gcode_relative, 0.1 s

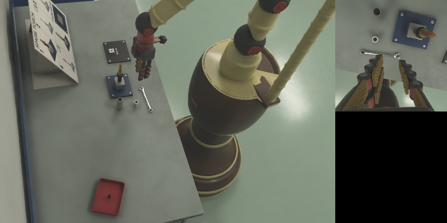R 451 -102 167, -1 0 -100, 10 -99 -1, 30. Base. Camera 932 759 1432, -33 -43 -84, -90 42 14

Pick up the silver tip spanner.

G91 G1 X-3.8 Y4.0 Z-8.2 A0.1 B-0.2 C11.5 S30.4
